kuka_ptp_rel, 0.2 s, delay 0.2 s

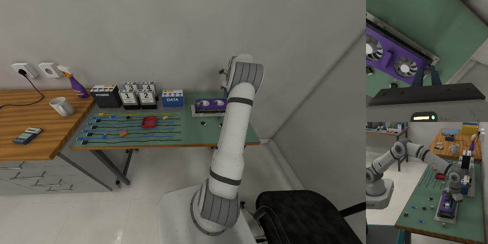R joints 31 42 66 0 71 124, 630 -337 93, 0 0 -100, 44 -90 0, 17. Torso joints 408. Camera 2 131 590, 67 -17 -72, -24 -97 0

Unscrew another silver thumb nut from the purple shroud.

PTP_REL {A1 0.03, A2 -0.03, A3 0.04, A4 0.08, A5 -0.04, A6 -22.38}
GRIP(0.0)
